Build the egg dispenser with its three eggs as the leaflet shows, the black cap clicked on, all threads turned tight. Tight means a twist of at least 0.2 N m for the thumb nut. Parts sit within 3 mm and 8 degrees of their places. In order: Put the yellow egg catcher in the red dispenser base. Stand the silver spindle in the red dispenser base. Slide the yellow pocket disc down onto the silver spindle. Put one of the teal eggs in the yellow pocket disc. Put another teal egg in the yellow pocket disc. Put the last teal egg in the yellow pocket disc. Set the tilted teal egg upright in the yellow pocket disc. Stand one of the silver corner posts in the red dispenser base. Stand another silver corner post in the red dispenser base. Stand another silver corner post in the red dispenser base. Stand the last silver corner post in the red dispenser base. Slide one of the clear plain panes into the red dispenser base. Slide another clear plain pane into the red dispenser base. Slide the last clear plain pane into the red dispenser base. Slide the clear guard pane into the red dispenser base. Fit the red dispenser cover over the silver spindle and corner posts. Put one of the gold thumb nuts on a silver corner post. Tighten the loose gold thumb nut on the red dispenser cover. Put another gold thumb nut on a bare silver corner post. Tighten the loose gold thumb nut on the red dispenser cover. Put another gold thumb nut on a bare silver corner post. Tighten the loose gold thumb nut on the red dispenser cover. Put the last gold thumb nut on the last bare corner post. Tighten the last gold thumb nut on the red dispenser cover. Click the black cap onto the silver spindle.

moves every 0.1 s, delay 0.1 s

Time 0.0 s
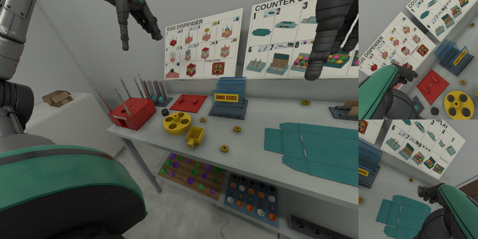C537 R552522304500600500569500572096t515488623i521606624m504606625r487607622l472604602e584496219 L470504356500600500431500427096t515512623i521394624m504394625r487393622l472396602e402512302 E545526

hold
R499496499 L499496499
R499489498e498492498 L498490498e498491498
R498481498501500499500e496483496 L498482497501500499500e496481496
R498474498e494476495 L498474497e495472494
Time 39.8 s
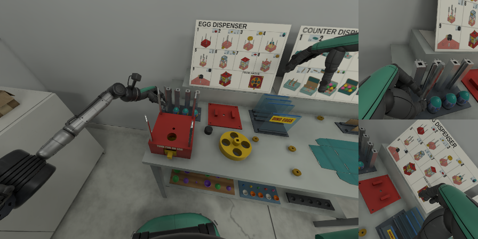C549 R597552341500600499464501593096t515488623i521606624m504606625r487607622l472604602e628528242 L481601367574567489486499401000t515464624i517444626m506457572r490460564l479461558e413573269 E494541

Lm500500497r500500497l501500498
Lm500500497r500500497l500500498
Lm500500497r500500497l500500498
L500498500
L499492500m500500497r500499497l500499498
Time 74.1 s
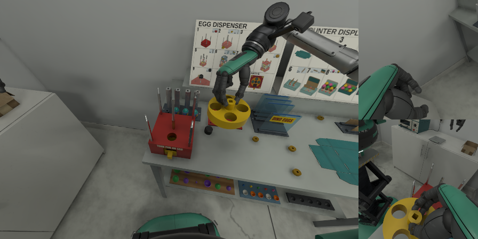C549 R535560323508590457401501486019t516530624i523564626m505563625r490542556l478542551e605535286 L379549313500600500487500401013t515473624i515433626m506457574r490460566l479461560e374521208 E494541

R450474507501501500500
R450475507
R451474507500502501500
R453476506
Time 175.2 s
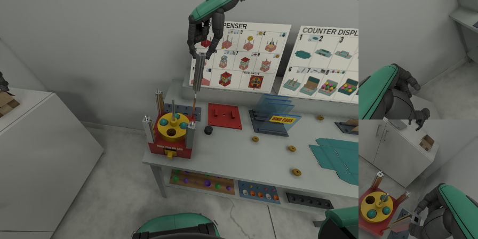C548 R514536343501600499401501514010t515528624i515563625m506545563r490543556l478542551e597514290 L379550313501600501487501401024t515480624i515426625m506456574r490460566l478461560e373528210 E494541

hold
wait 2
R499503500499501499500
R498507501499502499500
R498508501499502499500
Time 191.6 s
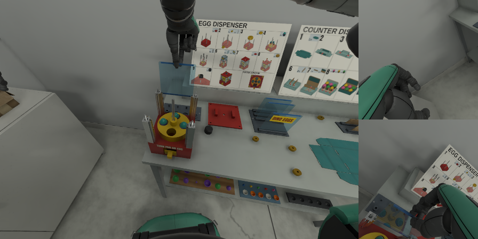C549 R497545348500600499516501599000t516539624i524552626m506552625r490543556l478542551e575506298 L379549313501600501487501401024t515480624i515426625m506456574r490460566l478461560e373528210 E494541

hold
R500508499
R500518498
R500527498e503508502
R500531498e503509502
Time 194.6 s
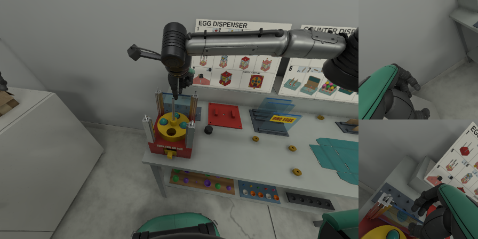C549 R497573345500600499516501599020t515529625i524564626m506564625r490540566l479539559e577517301 L379549313501600501487501401024t515480624i515426625m506456574r490460566l478461560e373528210 E494541

R505469501t500502500i500499500m500499500e504484495
R511463501
R527474503t500501500
R543491506500499500500
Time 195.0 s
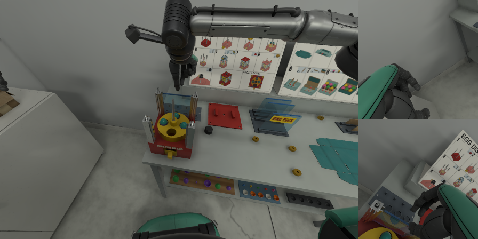C549 R499561346500600499516501599017t515531625i524563626m506563625r490540566l479539560e579512299 L379549313501600501487501401024t515480624i515426625m506456574r490460566l478461560e373528210 E494541

R552502508
R553507508e540509478
R553509508e538509476
R552508508e536510474
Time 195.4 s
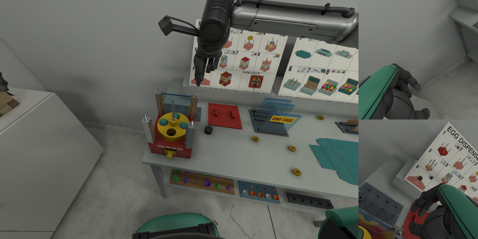C549 R519561349500600499516501599017t515531625i524563626m506563625r490540566l479539560e595515292 L379549313501600500487501401024t515480624i515426625m506456574r490460566l478461560e373528210 E494541

R552508507500500500500e533511473
R552508507e530511472
R552509508e527512472
R552509508500500500500e524511472
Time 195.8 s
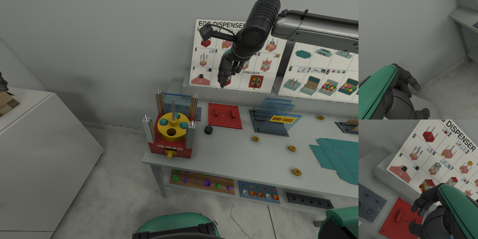C549 R539564352500600499516501599017t515531625i524563626m506563625r490540566l479539560e609519280 L379549313501600501487501401024t515480624i515426625m506456574r490460566l478461560e373528210 E494541

R552508508
R552507508
R553508508500500500500
R552509508
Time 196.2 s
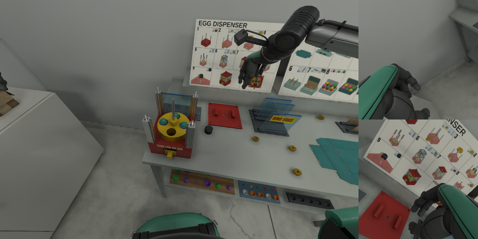C549 R564567357500600499515501599017t515531625i524563626m506563625r490540566l479539560e618524269 L379549313501600501487501401024t515480624i515426625m506456574r490460566l478461560e373528210 E494541

R552508508
R552508508
R552508508501500500500
R552508507
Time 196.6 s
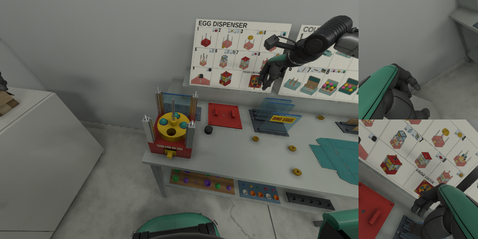C549 R586571360500600499515501599017t515531625i524563626m506563625r490540566l479539560e623528261 L379549313501600501487501401024t515480624i515426625m506456574r490460566l478461560e373528210 E494541

R551508507
R547510507
R535518506500500500500
R520524503
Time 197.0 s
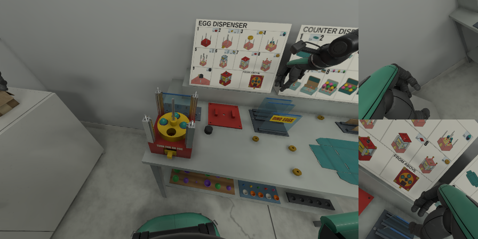C549 R605575363500600499515501599017t515531625i524563626m506563625r490540566l479539560e624529257 L379549313501600501487501401024t515480624i515426625m506456574r490460566l478461560e373528210 E494541

R508524501
R502519500
R500510500
R499503500
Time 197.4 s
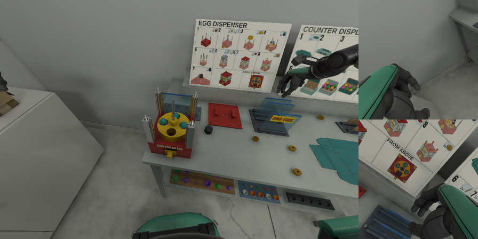C549 R613585365500600499515501599017t515531625i524563626m506563625r490540566l479539560e624531257 L379549313501600501487501401024t515480624i515426625m506456574r490460566l478461560e373528210 E494541

hold
hold
R500500500
hold
R500503499
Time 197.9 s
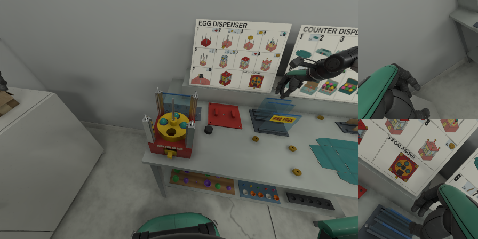C549 R613586365500600499515501599017t515531625i524563626m506563625r490540566l479539560e624531257 L379549313501600501487501401024t515480624i515426625m506456574r490460566l478461560e373528210 E494541

R500510498
R501514498500500501500
R501514498e501499499
R500510498e500498501
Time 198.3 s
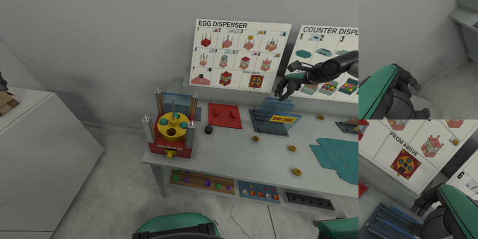C549 R613589364500600499515501599017t515531625i524563626m506563625r490540566l479539560e624532257 L379549313501600501487501401024t515480624i515426625m506456574r490460566l478461560e373528210 E494541

hold
hold
hold
Rt500505500i500494500m500496501
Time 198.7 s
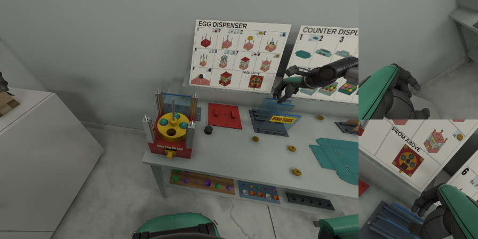C549 R613592364499600499515501599017t515531625i524563626m506563625r490540566l479539560e624531257 L379549313501600501487501401024t515480624i515426625m506456574r490460566l478461560e373528210 E494541

hold
Rt500505500i499493500m500495500
Rt500505500i499493500m500494500
Rt500505500i500493500m501494500
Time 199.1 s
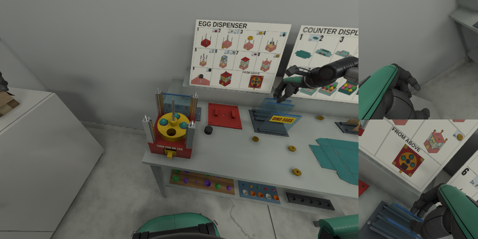C549 R613592364499600499515501599008t515535625i524557626m506559626r490540566l479539560e624531257 L379549313501600501487501401024t515480624i515426625m506456574r490460566l478461560e373528210 E494541

Rt500505500m500494500
Rt500503499i499496499m500498499
Rt501511496i498493497m499496497r500500498l500500498
Rt502519492i497490495m499493495r500500497
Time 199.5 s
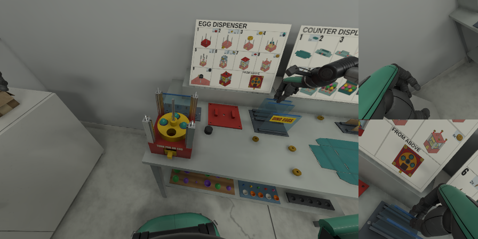C549 R613592364499600499515501599000t515538625i524553626m506553626r490540566l479539560e624531257 L379549313501600501487501401024t515480624i515426625m506456574r490460566l478461560e373528210 E494541

Rt502521491i497489495m500492495l501500497
Ri497488495m500492496r500500497
Rr500500497l501501498
Rr500500497l500500498
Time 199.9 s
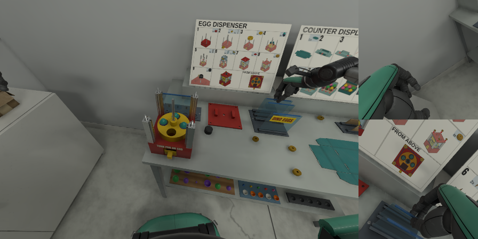C549 R613592364499600499515501599000t515540624i524552626m507553625r490540563l479539557e624531257 L379549313501600501487501401024t515480624i515426625m506456574r490460566l478461560e373528210 E494541

Rr500500497l500500498
R500499499
R500499499500499500500t502520492r500501497l500501498
hold
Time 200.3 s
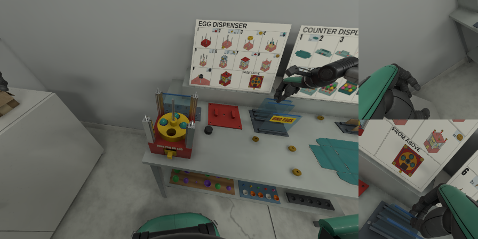C549 R613592364499600499515501599000t516540624i525552626m506553625r490540559l479540554e624531257 L379549313501600501487501401024t515480624i515426625m506456574r490460566l478461560e373528210 E494541

R500499500
R500498500r499501498l500501498
R500491500
R500483500
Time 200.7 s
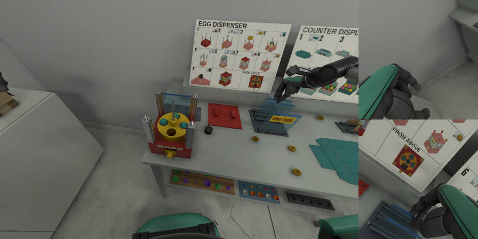C549 R613592364499600499514501599000t516539624i525552626m506552625r490542557l478541552e624531257 L379549313501600501487501401024t515480624i515426625m506456574r490460566l478461560e373528210 E494541

R500478500
R500478499
R500477499
R500477500
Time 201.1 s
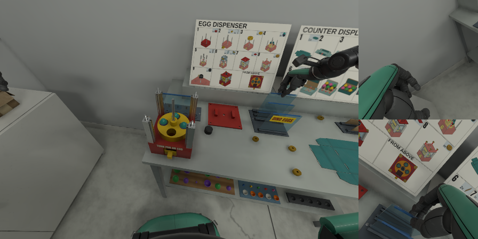C549 R613583364499600499514501599000t515540624i525551626m507553625r490542556l478541551e625530256 L379549313501600501487501401024t515480624i515426625m506456574r490460566l478461560e373528210 E494541

R499477500
R499477500
R497477499500499500500
R495478498500498500500
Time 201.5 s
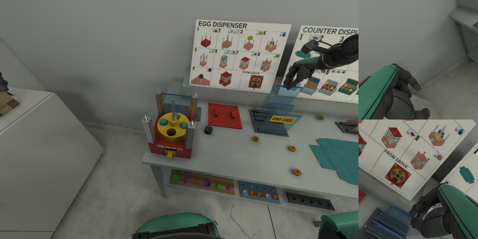C549 R612574364499600499514501599000t515540624i525551626m507553625r490542556l478541551e625529256 L379549313501600501487501401024t515480624i515426625m506456574r490460566l478461560e373528210 E494541

R492479498500497500500
R489479497500496500500
R482479496499494500500
R474478494499492500500
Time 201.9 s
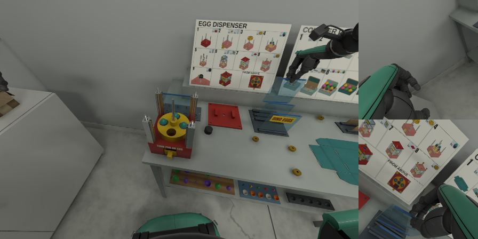C549 R609564363499600499509501600000t515540624i525551626m507553625r490542556l478541551e625528256 L379549313501600501487501401024t515480624i515426625m506456574r490460566l478461560e373528210 E494541

R462480491500488500500
R453482488500484500500
R449484487500483500500
R448485487500483500500e497492506 Le501500500
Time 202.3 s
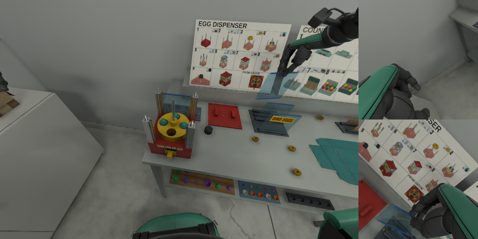C549 R592556359500600499490501600000t515540624i525551626m507553625r490542556l478541551e624527257 L379549313501600501487501401024t515480624i515426625m506456574r490460566l478461560e373528210 E494541

R448486487500482500500
R448485488500482501500
R449486487499483501500
R449486487500483500500t503521492i496488495m499493497r500501500
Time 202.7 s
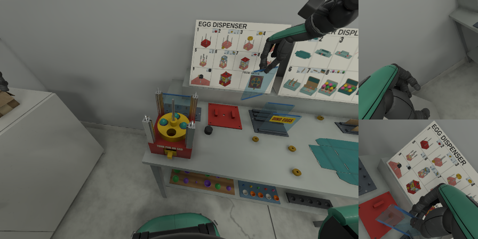C548 R570550353500600499465501594000t515540624i525551626m507553625r490542556l478541551e623524261 L379550313501600501487501401024t515480624i515426625m506456574r490460566l478461560e373528210 E494541

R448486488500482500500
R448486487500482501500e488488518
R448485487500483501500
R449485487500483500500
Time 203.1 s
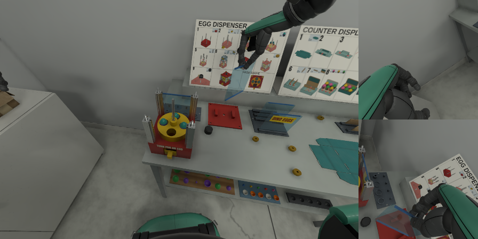C549 R548544347500600499442501582000t515540624i524552626m506554626r490542556l478541551e618520268 L379549313501600500487501401024t515480624i515426625m506456574r490460566l478461560e373528210 E494541

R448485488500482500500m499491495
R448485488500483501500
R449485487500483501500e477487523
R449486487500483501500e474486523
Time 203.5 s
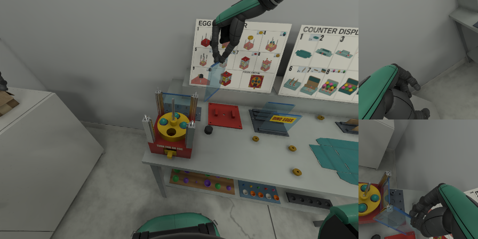C549 R525537342500600499424501565000t515540624i524552626m506553625r490542556l478541551e610515278 L379549313501600501487501401024t515480624i515426625m506456574r490460566l478461560e373528210 E494541

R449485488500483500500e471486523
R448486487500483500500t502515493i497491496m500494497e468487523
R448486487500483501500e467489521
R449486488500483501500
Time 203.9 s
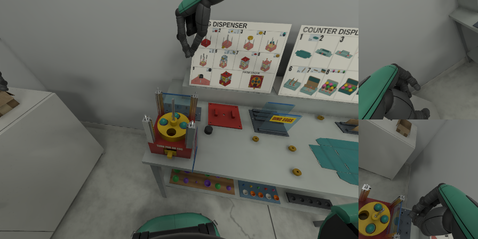C549 R503532336501600499410501543000t515545623i524550625m505550624r490542556l478541551e598509288 L379549313501600501487501401024t515480624i515426625m506456574r490460566l478461560e373528210 E494541

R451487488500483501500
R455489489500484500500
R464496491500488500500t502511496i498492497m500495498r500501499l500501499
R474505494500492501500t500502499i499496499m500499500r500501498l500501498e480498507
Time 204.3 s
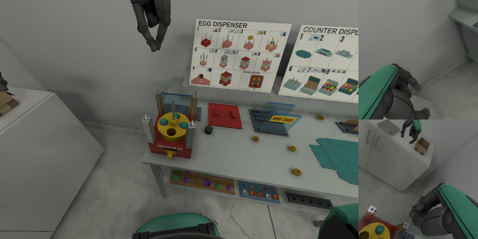C549 R483527331501600499402501520000t515545623i524551625m506550624r490543556l478542551e581506296 L379549313501600501487501401024t515480624i515426625m506456574r490460566l478461560e373528210 E494541

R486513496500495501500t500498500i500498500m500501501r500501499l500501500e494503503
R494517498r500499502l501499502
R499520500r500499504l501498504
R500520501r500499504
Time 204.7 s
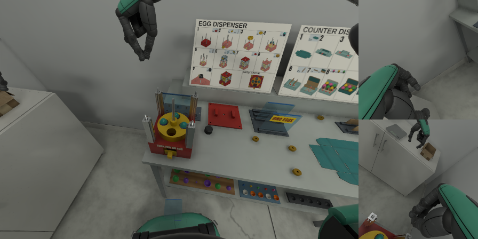C549 R478532329501600499401501514000t515542623i524550626m506551625r490543556l478542551e576507298 L379549313501600501487501401024t515480624i515426625m506456574r490460566l478461560e373528210 E494541

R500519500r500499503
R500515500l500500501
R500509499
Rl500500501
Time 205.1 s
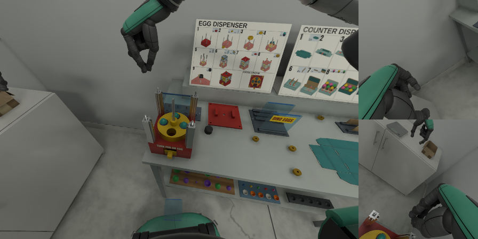C549 R478540329500600499401501514000t515542623i524550626m506551625r490541560l478541554e578511299 L379549313501600501487501401024t515480624i515426625m506456574r490460566l478461560e373528210 E494541

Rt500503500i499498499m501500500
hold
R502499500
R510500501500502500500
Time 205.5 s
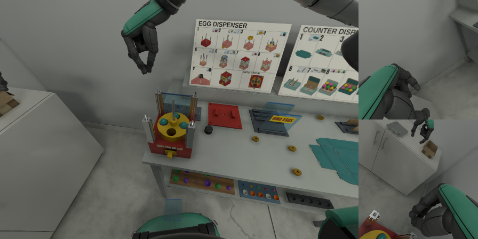C549 R478540329500600499401501514000t515542624i524550626m506551625r490541560l478541555e578511299 L379549313501600501487501401024t515480624i515426625m506456574r490460566l478461560e373528210 E494541

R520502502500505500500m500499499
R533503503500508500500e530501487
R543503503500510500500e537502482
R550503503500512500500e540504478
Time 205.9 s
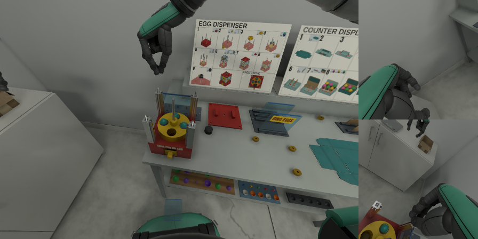C549 R486541330500600499402500521000t515543624i524551626m507551625r490541560l478541555e585512296 L379549313501600501487501401024t515480624i515426625m506456574r490460566l478461560e373528210 E494541

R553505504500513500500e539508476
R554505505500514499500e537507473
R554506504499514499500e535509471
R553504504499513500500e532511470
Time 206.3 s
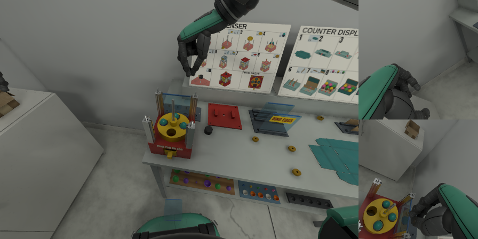C548 R507543333500600499408500539000t515543624i524551626m507551625r490541560l478541555e602515286 L379550313501600501487501401024t515480624i515426625m506456574r490460566l478461560e373528210 E494541

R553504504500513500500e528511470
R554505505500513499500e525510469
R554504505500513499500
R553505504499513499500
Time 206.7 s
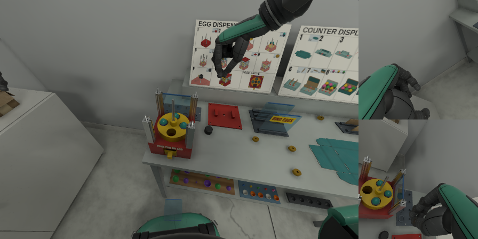C549 R533545335500600499419500559000t515543624i524551626m507551625r490541560l478541555e615519273 L379549313501600501487501401024t515480624i515426625m506456574r490460566l478461560e373528210 E494541

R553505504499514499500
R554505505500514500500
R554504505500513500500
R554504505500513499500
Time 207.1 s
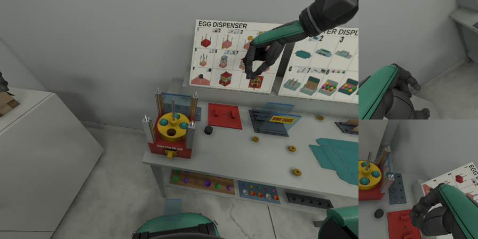C549 R556548337499600499432500574000t515543624i524551626m507551625r490541560l478541555e623524260 L379550313501600501487501401024t515480624i515426625m506456574r490460566l478461560e373528210 E494541

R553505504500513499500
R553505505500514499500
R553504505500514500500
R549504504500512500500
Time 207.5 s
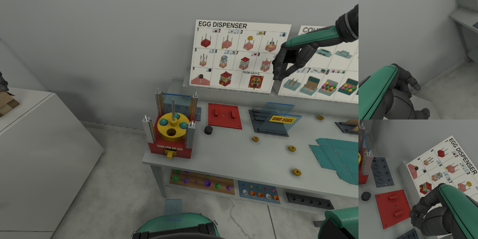C549 R579550340500600499448501586000t515543624i524551626m507551625r490541560l478541555e627528249 L379549313501600501487501401024t515480624i515426625m506456574r490460566l478461560e373528210 E494541

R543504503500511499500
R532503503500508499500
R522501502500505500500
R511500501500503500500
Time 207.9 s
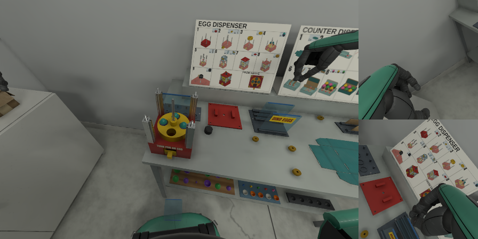C549 R595551341500600499461501592000t515543624i524551626m507551625r490541560l478541555e628530244 L379549313501600501487501401024t515480624i515426625m506456574r490460566l478461560e373528210 E494541

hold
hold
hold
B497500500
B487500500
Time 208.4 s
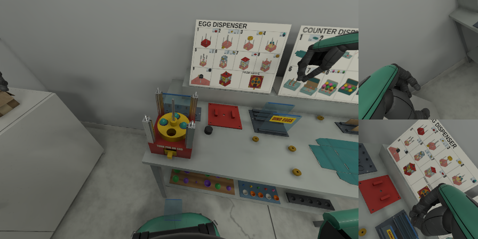C549 R597551341500600499463501593000t515543624i524551626m507551625r490541560l478541555e628530243 L379549313501600501487501401024t515480624i515426625m506456574r490460566l478461560e373528210 E494541

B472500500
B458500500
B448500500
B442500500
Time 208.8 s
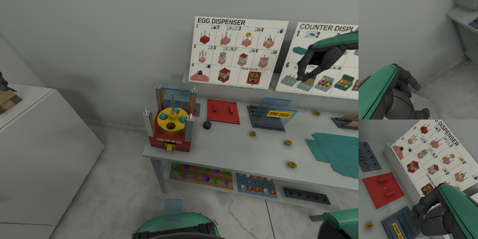C549 R597552341500600498463502593000t515543624i524551626m507551625r490541560l478541555e628530242 L379550313501600500487500401024t515480624i515426625m506456574r490460566l478461560e373528208 E494541

B439500500
B441500501
B446500501
B455500500
